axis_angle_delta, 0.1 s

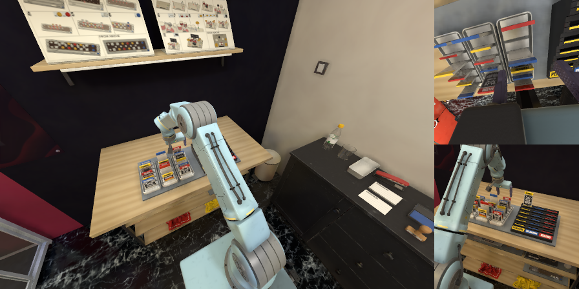R 690 93 174, 17 -1 -99, 0 -100 1, 72. Base. Camera 15 147 739, 67 -35 -65, -46 -89 0

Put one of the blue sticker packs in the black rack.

position: -0.3 0.6 -3.8; rotation: 0.45 0.86 -0.26 0.1
base: 0.0 0.0 0.0
